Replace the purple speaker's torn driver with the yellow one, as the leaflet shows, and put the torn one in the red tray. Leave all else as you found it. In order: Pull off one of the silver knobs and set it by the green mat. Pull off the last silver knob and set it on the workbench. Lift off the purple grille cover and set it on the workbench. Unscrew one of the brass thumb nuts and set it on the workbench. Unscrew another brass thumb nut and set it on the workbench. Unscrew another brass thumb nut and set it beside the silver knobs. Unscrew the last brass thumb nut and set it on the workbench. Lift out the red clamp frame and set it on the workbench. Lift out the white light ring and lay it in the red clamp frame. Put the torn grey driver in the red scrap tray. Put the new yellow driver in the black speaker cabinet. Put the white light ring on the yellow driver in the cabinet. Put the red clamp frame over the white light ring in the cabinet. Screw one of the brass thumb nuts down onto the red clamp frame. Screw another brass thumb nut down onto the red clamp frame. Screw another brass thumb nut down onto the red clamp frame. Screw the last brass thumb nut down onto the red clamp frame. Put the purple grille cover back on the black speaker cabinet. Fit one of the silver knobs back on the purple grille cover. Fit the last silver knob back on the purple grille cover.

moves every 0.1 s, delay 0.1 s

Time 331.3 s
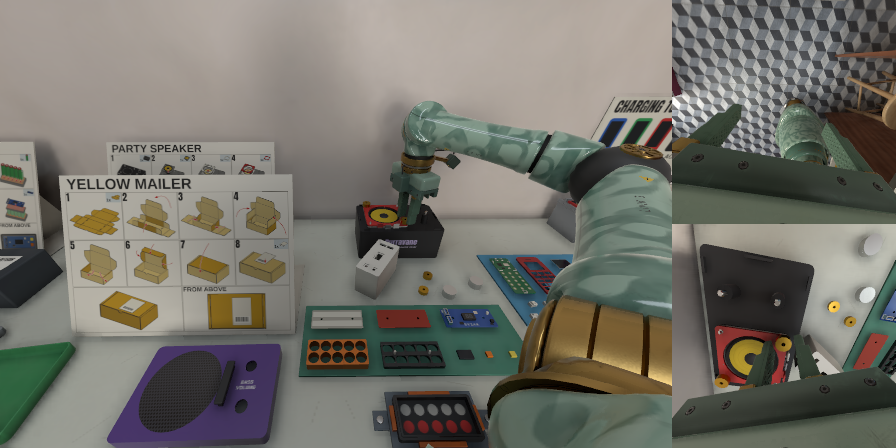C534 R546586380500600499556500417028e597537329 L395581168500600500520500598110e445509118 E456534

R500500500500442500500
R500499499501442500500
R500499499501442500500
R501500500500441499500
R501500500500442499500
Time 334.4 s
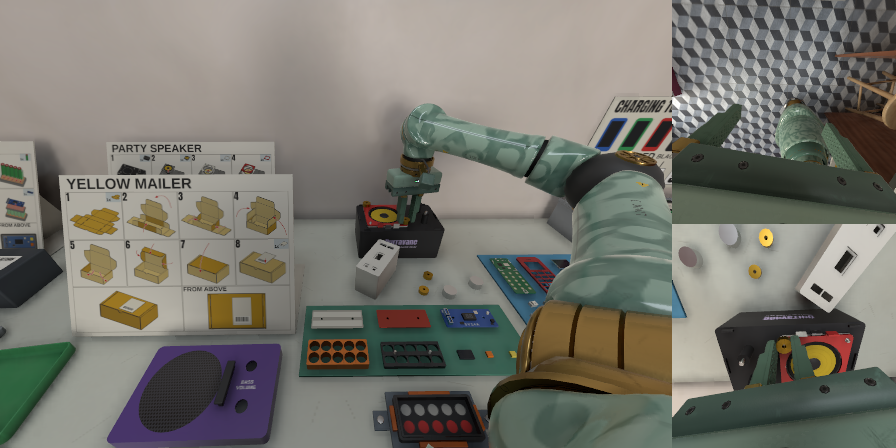C534 R546588380500600499400500500020e597539329 L395581168500600500520500598110e445509118 E456534

R500500500500550500500
R500500500500551500500
R500500500500551500500
R500500500500551500500
R500500500500550500500
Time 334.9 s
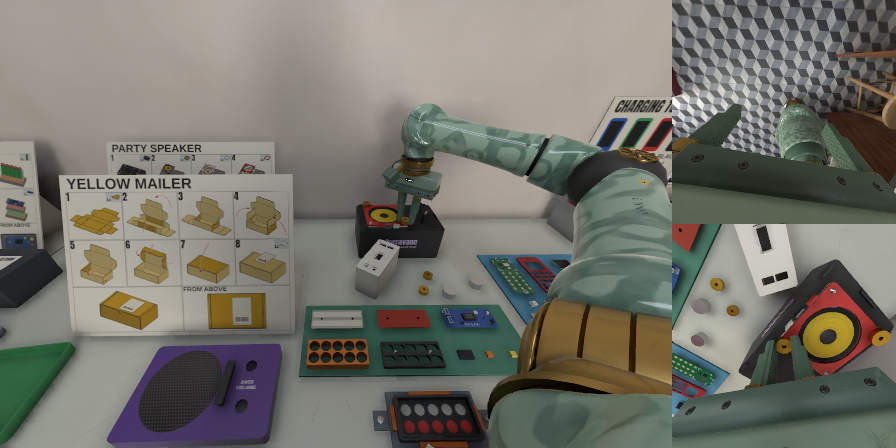C534 R546588380500600500432500574020e597538329 L395581168500600500520500598110e445509118 E456534

R501500500500550501500e501502500
R501500500500551501500
R501499500500551500500
R501499499500551500500
R501499499500551500500e501501500
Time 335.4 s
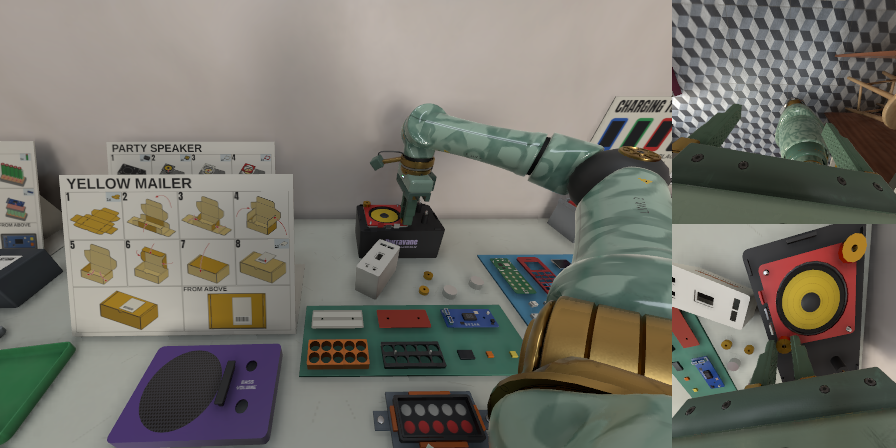C534 R546588380500600500518500598020e597537329 L395581168500600500520500598110e445509118 E456534

R501499499499551500500
R501499499499551500500
R501499499500551500500
R501499499500548500500
R501499499500543501500e500499500
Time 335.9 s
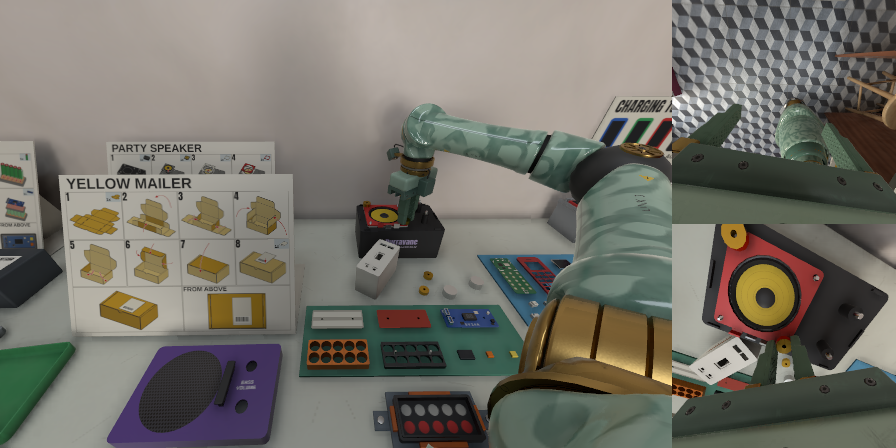C534 R546588380500600500589500545020e597536329 L395581168500600500520500598110e445508118 E456534

R501499499500540501500
R501499499499539501500e500500500
R500499499499538500500
R500499499500538500500
R501499499500530500500
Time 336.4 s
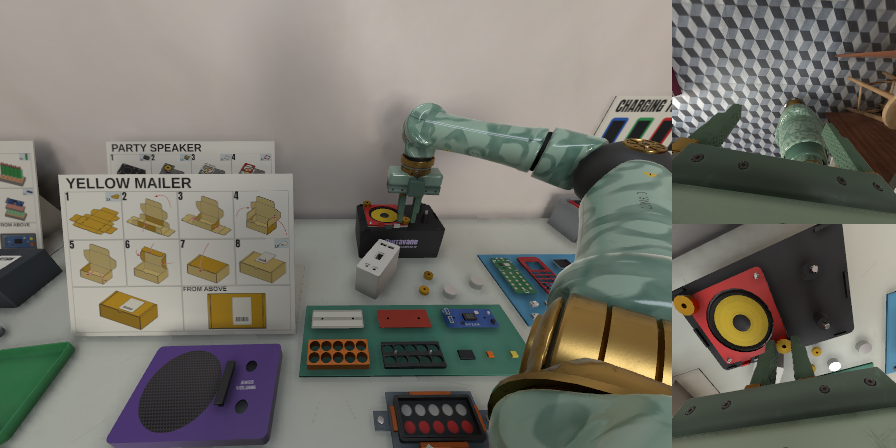C534 R546587380500600500597500475020e597534328 L395581167500600500520500598110e445508118 E456534

R501499499500516500500
hold
hold
R500499499
hold
Re498488499
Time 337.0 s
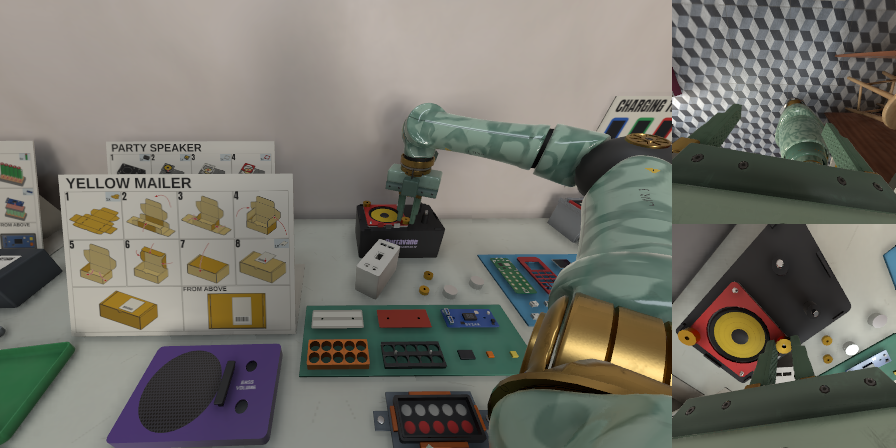C534 R546587380500600500590500456020e597533328 L395581167500600500520500598110e445508118 E456534

Re498480497
Re496475496
Re495478497
hold
hold
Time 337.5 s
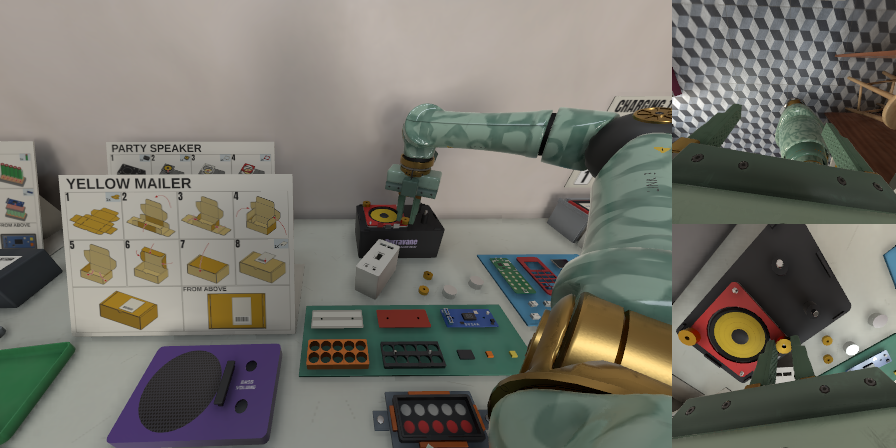C534 R546588380500600500590500456020e596525327 L395581168500600500520500598110e445508118 E456534

hold
R501499499499500500510
R501499499499500500509
R500499499500500500500
hold
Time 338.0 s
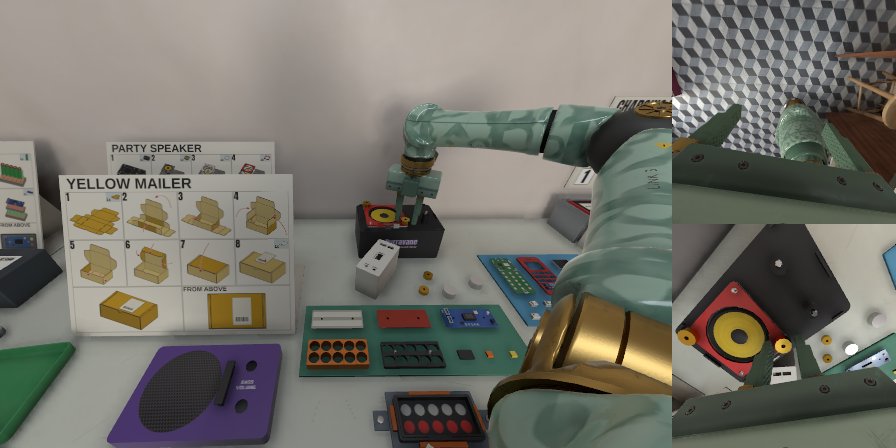C534 R546588380500600500590500456029e595524327 L395581168500600500520500598110e445509118 E456534

R500498500
R501493500
R501488498500497500500
R501483494500490500500
R503485488500478500500
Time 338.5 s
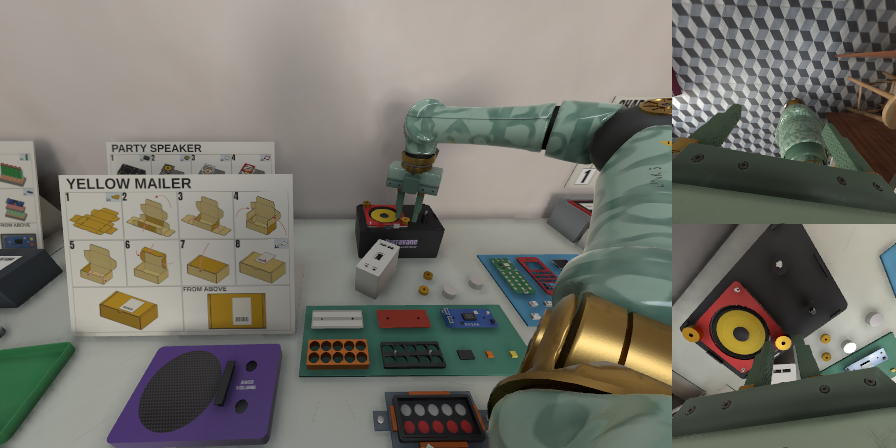C534 R546584379500600500591500459029e596523326 L395581168500600500520500598110e445509118 E456534

R505494479500461500500
R506503473500449499500
R505507470500444499500
R505507469500444499500
R506508469499444499500
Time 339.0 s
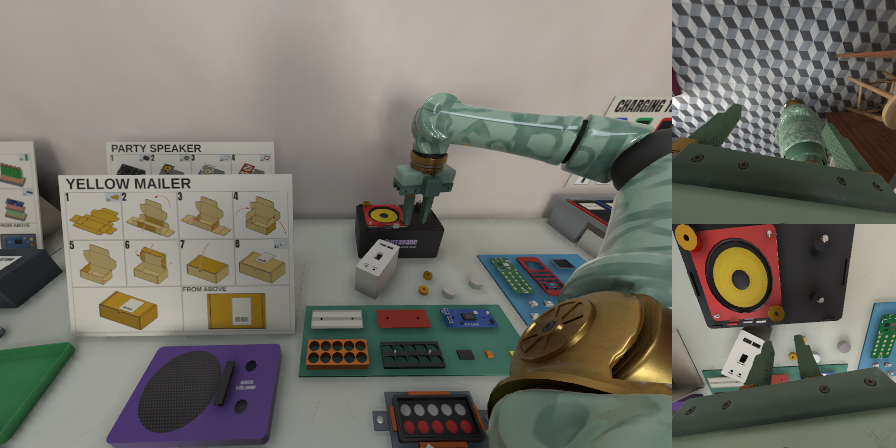C534 R548583367500600500593500537029e605529320 L395581168500600500520500598110e445509118 E456534

R506509470499445499505
R506509470499444499500
R506511470499445500500
R505515470499446500500
R504522474500452500500e510506488
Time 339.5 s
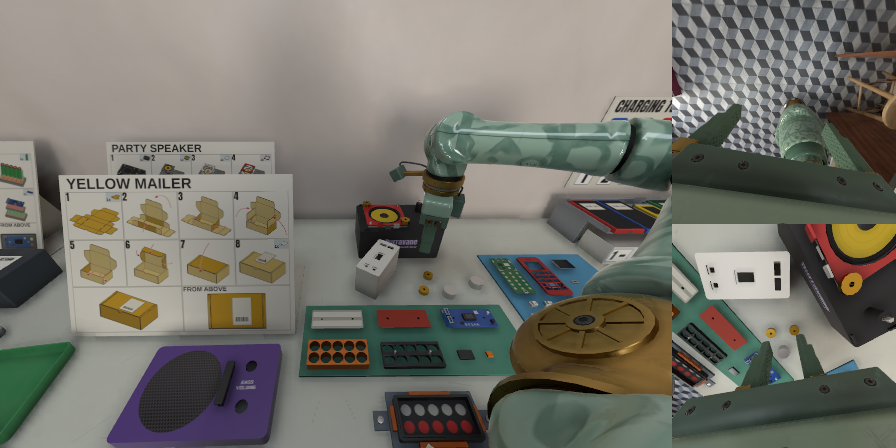C534 R551588352500600500518500598034e612527311 L395581168500600500520500598110e445509118 E456534

R503529482500465500500e506509494
R502532489500479500500e502508499
R501530496e500507503
R501523499500498500500
R501511499
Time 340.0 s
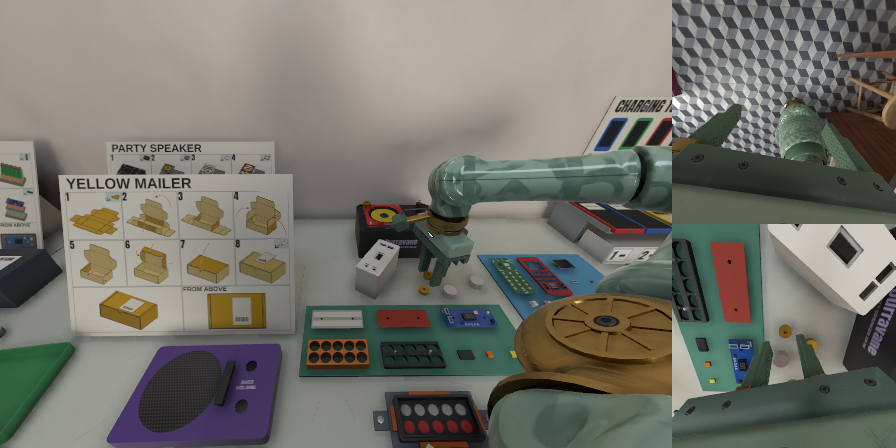C534 R552603345500600500473500596034e613531310 L395581168500600500520500598110e445509118 E456534

R500503499
hold
hold
hold
R500506501
R500512503
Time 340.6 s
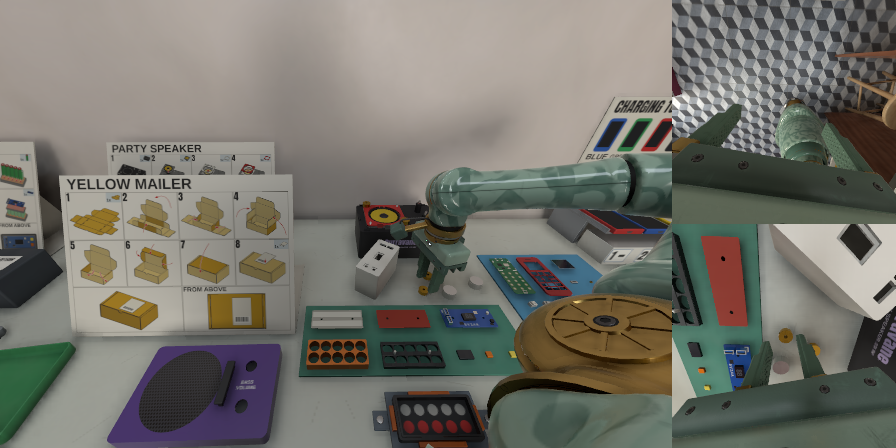C534 R552605345500600500473500596034e613531311 L395581168500600500520500598110e445509118 E456534

R500514502
R501513501
hold
R500502500
hold
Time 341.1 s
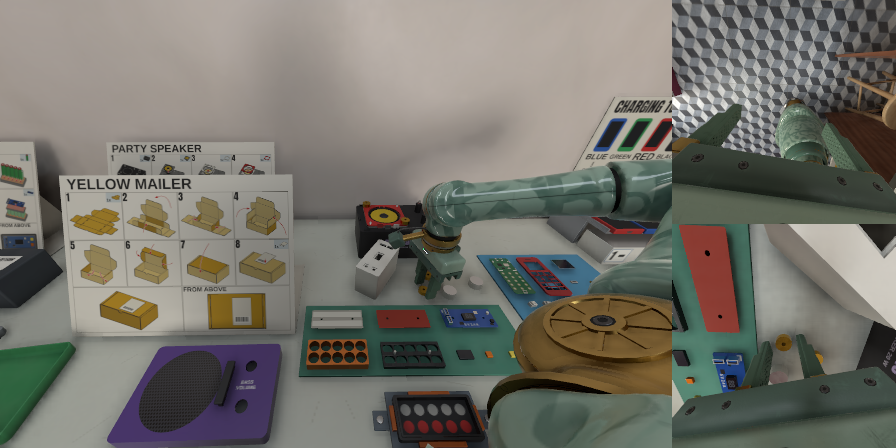C534 R552611346500600500473500596034e612532312 L395581168500600500520500598110e445509118 E456534

R500500500500499500466
hold
hold
hold
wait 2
R500494499
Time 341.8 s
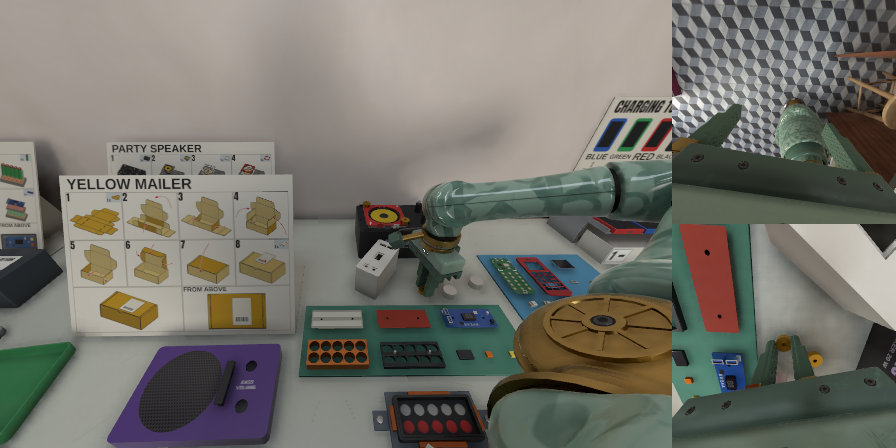C534 R552611346500600499473500596019e612532312 L395581168500600500520500598110e445509118 E456534

R500487499
R500476500
R500466501500498500500
R497459505500488500500e501498497
R493457509500476500500e497505505
